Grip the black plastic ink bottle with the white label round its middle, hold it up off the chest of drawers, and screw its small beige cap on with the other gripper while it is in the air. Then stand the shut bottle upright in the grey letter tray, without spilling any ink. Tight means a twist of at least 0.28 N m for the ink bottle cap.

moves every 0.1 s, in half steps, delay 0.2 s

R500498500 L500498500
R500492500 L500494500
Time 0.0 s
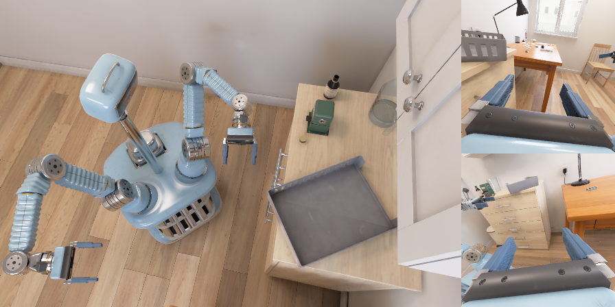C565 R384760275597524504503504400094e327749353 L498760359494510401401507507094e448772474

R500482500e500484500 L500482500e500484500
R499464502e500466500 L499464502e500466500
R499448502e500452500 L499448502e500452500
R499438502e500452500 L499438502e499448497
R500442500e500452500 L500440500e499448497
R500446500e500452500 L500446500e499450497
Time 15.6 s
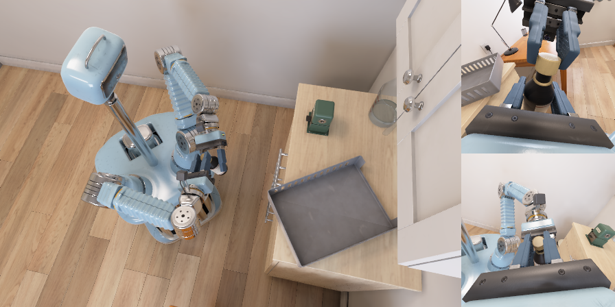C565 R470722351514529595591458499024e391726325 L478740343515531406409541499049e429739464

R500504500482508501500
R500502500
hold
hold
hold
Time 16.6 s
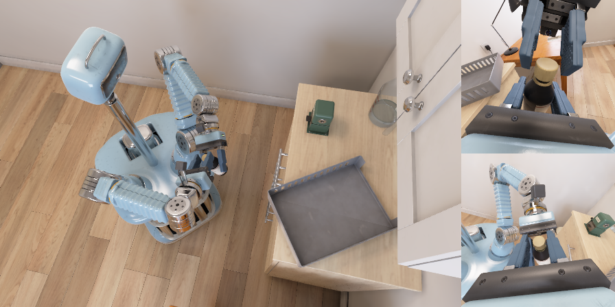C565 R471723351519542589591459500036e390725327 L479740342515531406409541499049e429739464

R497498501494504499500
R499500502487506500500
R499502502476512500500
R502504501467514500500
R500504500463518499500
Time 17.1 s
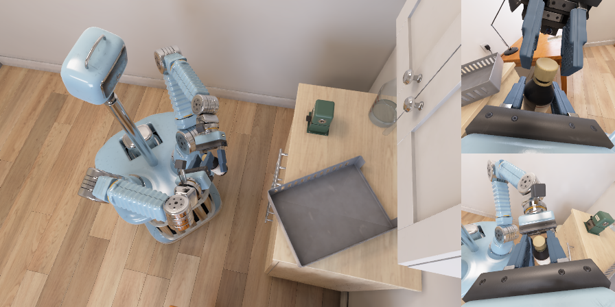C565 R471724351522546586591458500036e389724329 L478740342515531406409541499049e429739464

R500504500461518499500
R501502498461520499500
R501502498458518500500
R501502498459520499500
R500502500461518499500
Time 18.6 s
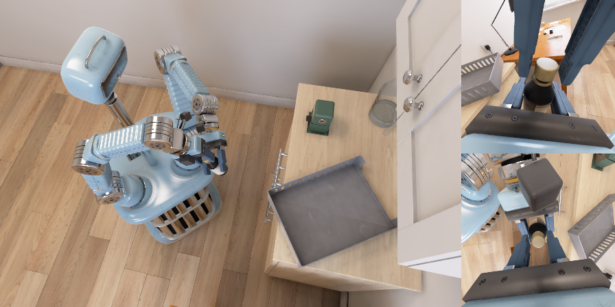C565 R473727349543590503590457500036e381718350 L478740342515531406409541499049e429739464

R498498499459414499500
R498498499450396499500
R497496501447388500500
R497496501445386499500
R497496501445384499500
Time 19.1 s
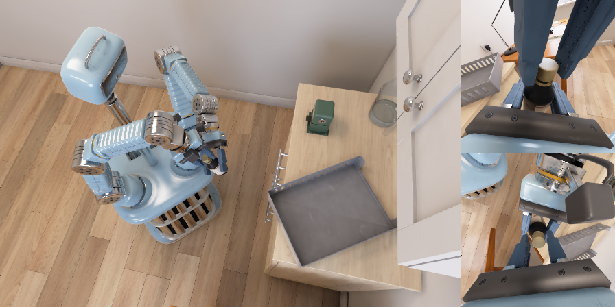C565 R473727349543590501571466562036e381718348 L478740342515531406409541499049e429739464

R497498501445384499500
R496496498445386499500
R496498498445386499500
R498496499445386499500e502500496
R499498502445384499500
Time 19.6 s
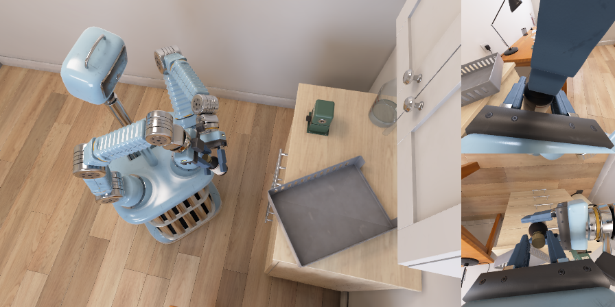C565 R473727349543590501487505599036e381719345 L479740342515531406409541499049e429739464

R499498502445384499500
R497498501445386499500
R496496498445388499500
R498496499445386499500
R498498499445384499500
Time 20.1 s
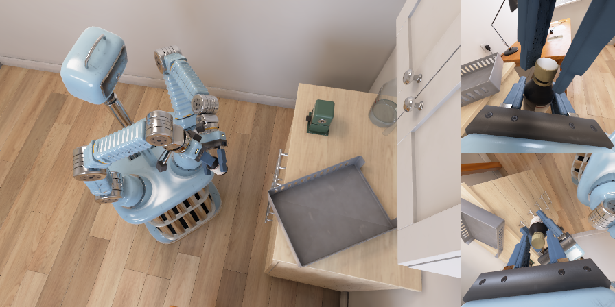C565 R473727350543590501416539539036e382719343 L478740342515531406409541499049e429739464

R497498501450396499500
R497498501461420498500
R497496501477448498500
R498496499489474499500
hold
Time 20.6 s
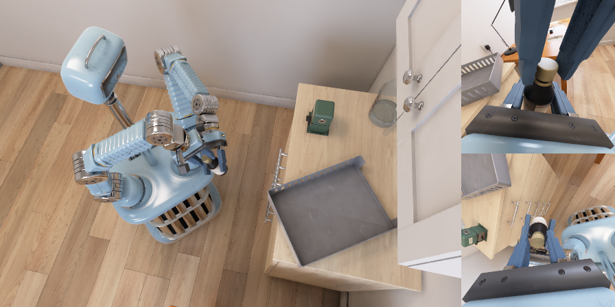C565 R473727350543590501421538452036e382719341 L478740342515531406409541499049e429739464

hold
R497498501500500500464
hold
hold
hold
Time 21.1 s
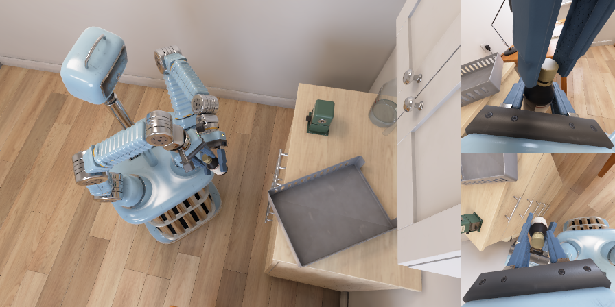C565 R473727349543590502425537445027e382719341 L478740342515531406409541499049e429739464

hold
hold
R497496501511526501500
R497498501524552500500
R497498501539584501500
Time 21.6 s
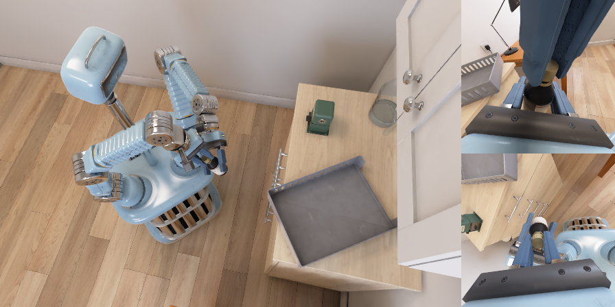C565 R473727349543590502424537446024e383719341 L478740342515531406409541499049e429739464

R498498499548600500500
R498498499555612501500
R497498501555614501500
R499498502555614499500
R499496502555614499500
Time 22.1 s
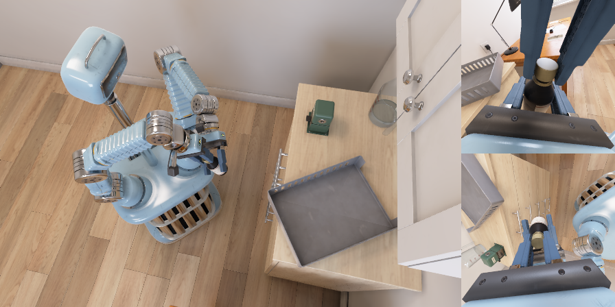C565 R473727349543590501412541524024e382719343 L479740342515532406409542499049e428738464

R499496502557614500500 L497496501497502501500
R500498500557614500500e497498516
R498498499555614499500
R498498499555616499500
R498496499555616499500 L496496500497500501500
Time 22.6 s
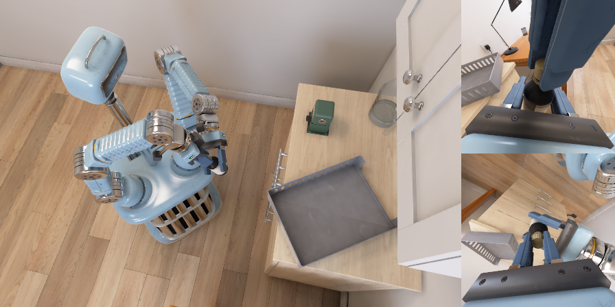C565 R473727350542591501474512596024e382718347 L479740342515532406409541500049e429738464

R500496500555614499500
R500496500556614497500
R500498500554614496500
R500498500554616496500
R500496500554614496500
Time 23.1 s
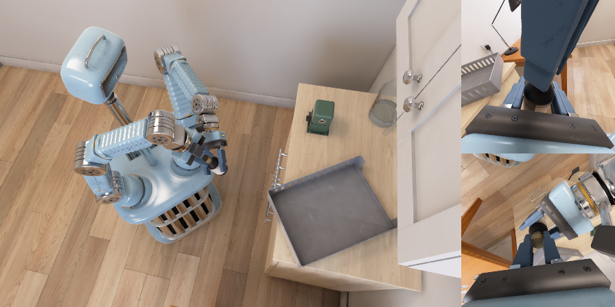C565 R473727350542591500562471573024e382718349 L479740342515531406409542499049e429739464

R500496500554614496500
R500496500556616497500
R500496500554616496500
R501496498553612496500
R500498500546598495500 L497496501
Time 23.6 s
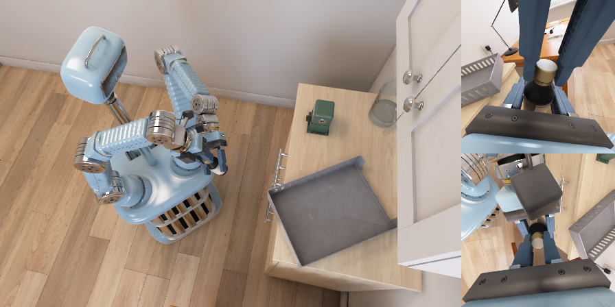C565 R473727350541591501589460478024e383718352 L478740342515531406409542499049e429739464

R499498497537582495500
R498496499532572497500
R499496497529566498500
R501496498521546498500
hold
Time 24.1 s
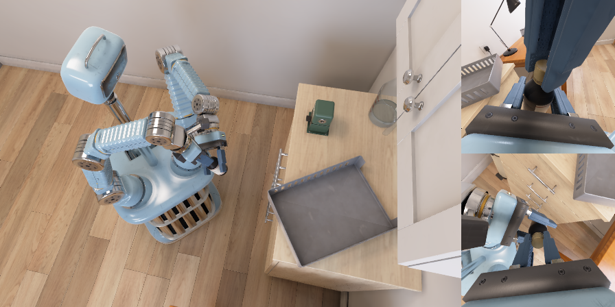C565 R473727350542591502549479416024e382718354 L478740342513531406409542501049e430739464

R500498500
hold
hold
R498496499501502498526 L497496501500498500500
R498496499500500500500 L498496499499500502500
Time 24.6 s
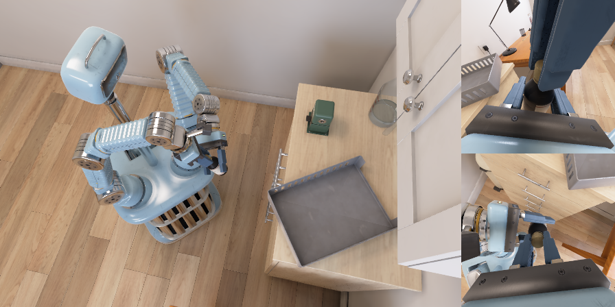C565 R473728350542591502538484409024e382718354 L478740342513531406409541501049e430739464

R491486500 L501496498
R488474501 L510496493499500502500
R483464499 L537488482499496506500
R483462499 L566476471499492513500
R488472497 L589458464498490519500
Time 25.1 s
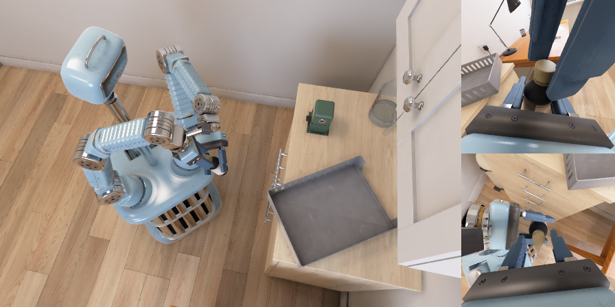C565 R472725350542591502538484409050e383719354 L480739342513531406408540500049e432737463

R494484499 L595442462497488521500
R499496497 L601438458497488521500
R501502498 L602444455496488518500
R503504499 L604458451497488516500
R503504499 L606468447495488515500
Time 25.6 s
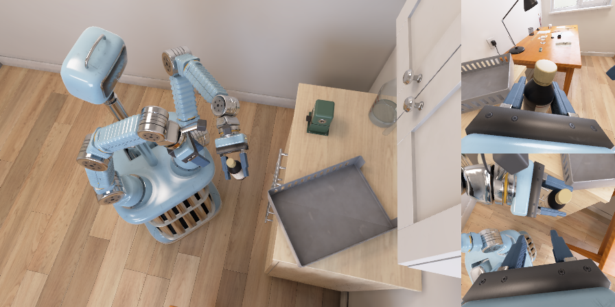C565 R470721349542591502538484409050e385719354 L501729333516532407403525492049e445725448

R503504499 L607480446496490514500
L610490443497490512500
R500502500 L608502442498490510500
L605510440498490510500
R500500500 L602520441497490512500
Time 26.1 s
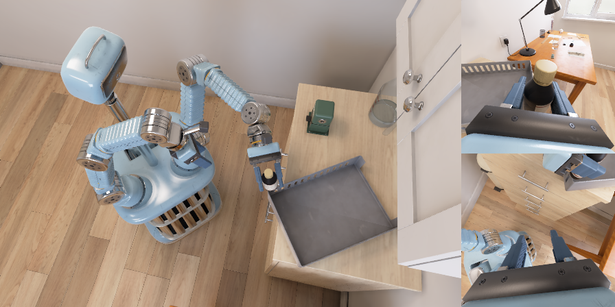C565 R472722349542591502538484409050e385719354 L528724320519532407402513484049e464720430

L602528441497490512500
L598540444497490512500
R497496501 L593548446498490510500
L579558453498492508500
L564564461497494505500
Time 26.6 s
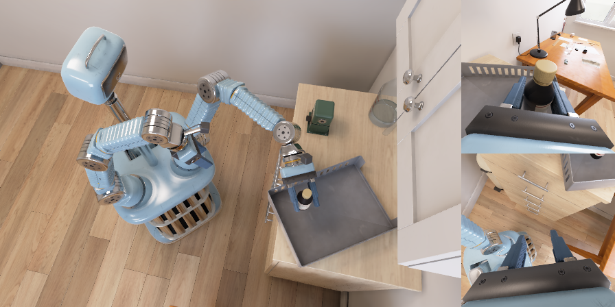C565 R472723349542591502538484409050e385719354 L553732307523533408403503477049e482724412

L537554477
R496496500 L516540490
L501518498
hold
hold
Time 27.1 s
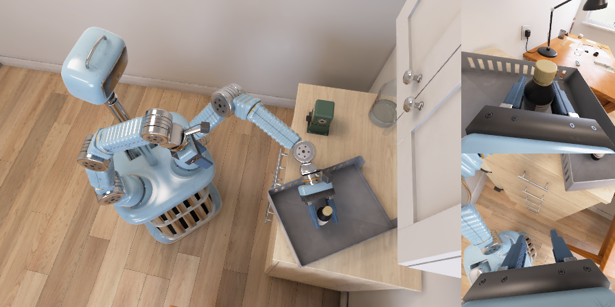C565 R472722349542591502538484409050e385719354 L564745300525533409404499473049e489727406

hold
hold
hold
L497494501
L496494500
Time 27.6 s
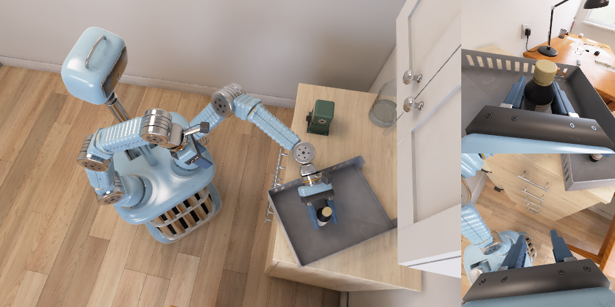C565 R472722348542591502538484409050e385719354 L564745300525533409404499473049e489727406

hold
hold
hold
hold
L497498501
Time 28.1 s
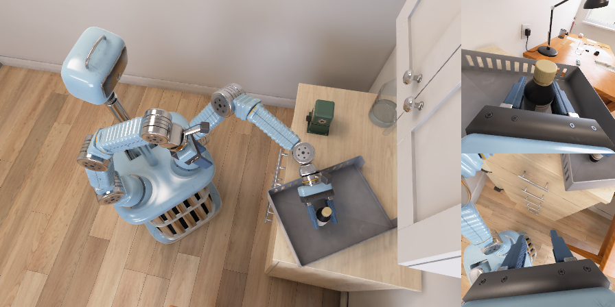C565 R472722348542591502538484409050e385719354 L564745300525533409404499473049e489727406

L497504501
L497506501
L497508501
L497506501
L497506501
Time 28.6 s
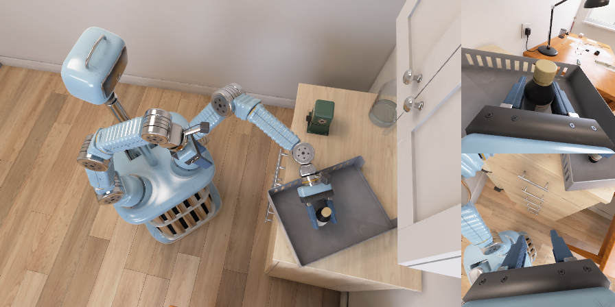C565 R472722348542591502538484409050e385719354 L564747300525533409404499473049e489727407

L497496501
hold
hold
hold
hold
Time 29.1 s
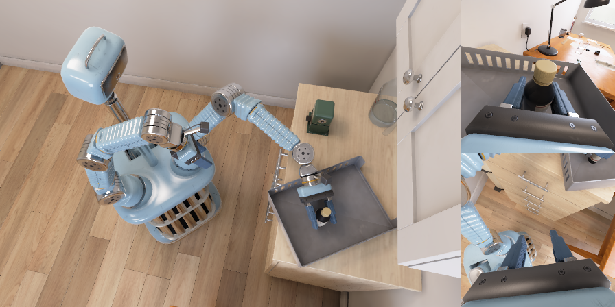C565 R472722348542591502538484409050e385719354 L564747300525533409404499473049e489727407

hold
L498496499500500500529
hold
hold
hold
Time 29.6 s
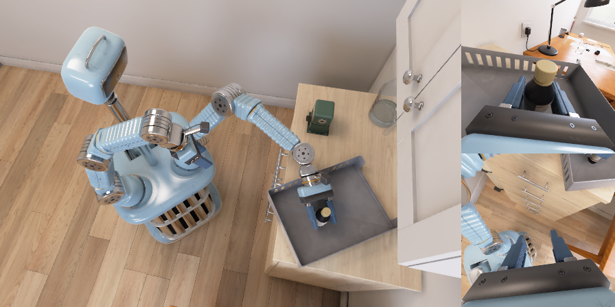C565 R472722348542591502538484409050e385719354 L564747300525533409404499473064e489727407

hold
L495490506
L494484513
L491470524
L489460534
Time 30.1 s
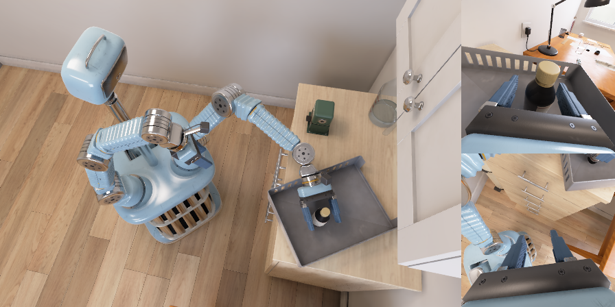C565 R472722348542591502538484409050e385719354 L564747301525533409404499473078e489727407

L485446548
L483440556
L481436560
L481440560
L484444554
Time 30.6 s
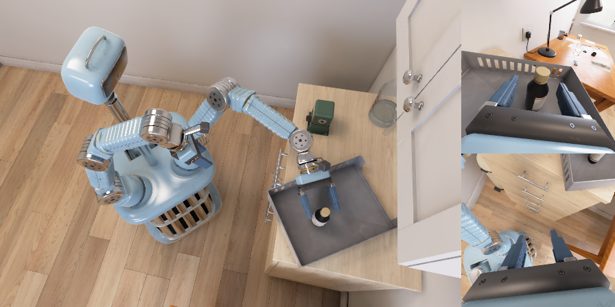C565 R472722349542591502538484409050e385719354 L561736311525533409404499473078e482724413

L486454544
L490466531
L493478519
L496488509
hold
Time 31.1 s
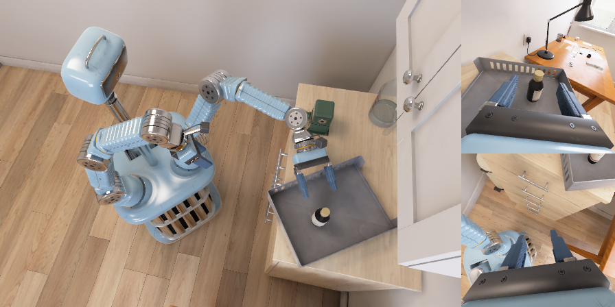C565 R472722348542591502538484409050e385719354 L558726321525533409404499473078e478723418

hold
hold
hold
hold
hold
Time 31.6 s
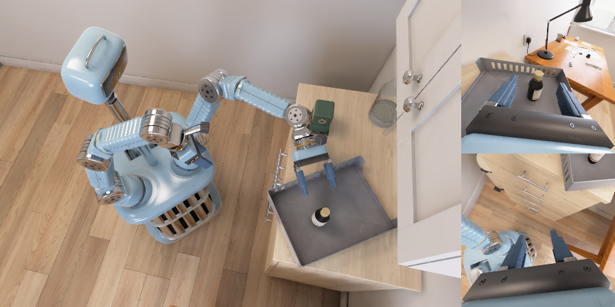C565 R472722348542591502538484409050e385719354 L558726322525533409404499473078e478722418

hold
hold
hold
hold
hold
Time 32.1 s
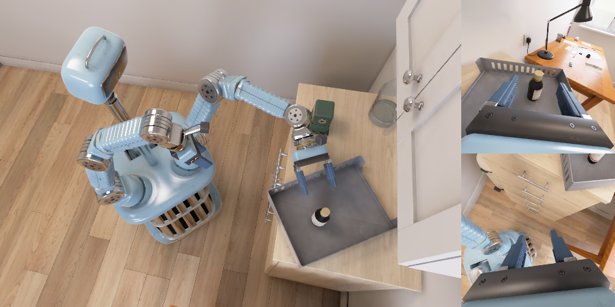C565 R472722348542591502538484409050e385719354 L558726322525533409404499473078e478722418

hold
hold
hold
hold
hold
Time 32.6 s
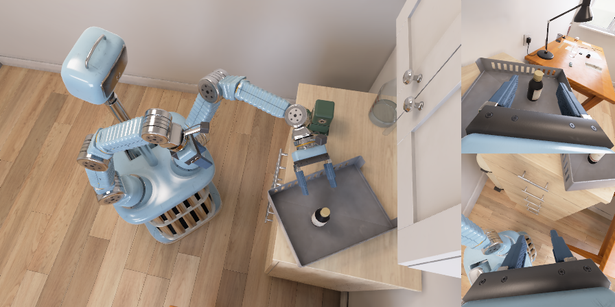C565 R472722348542591502538484409050e385719354 L558726322525533409404499473078e478722418

done
